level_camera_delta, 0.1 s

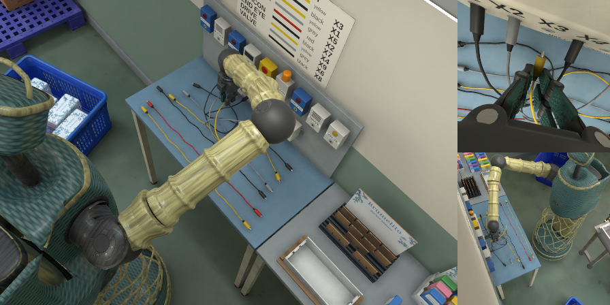R 76 1294 983, 3 100 3, 65 0 -76, 13. Base. Camera 2272, 5 87 49, 100 -6 0

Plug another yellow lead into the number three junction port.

R503499506500500500487 B500500500
